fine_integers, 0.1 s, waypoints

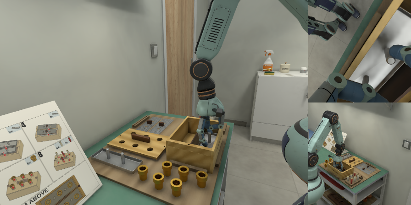R 286 159 82, -22 -6 -97, 93 29 -23, 74, tips 0 27 97, 47 28 148, -47 27 147. Base. Camera 42 701 399, 68 -66 -30, -71 -71 -5
28631,15902,8238,-17721,-24017,2757,7432,0,2678,9667,4660,2783,14750,-4712,2723,14744,0,0,0

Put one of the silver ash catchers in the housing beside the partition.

28652,15814,6913,-17788,-24098,2616,5922,0,2683,9661,3925,2696,14740,-4006,2663,14734,-15,15,0
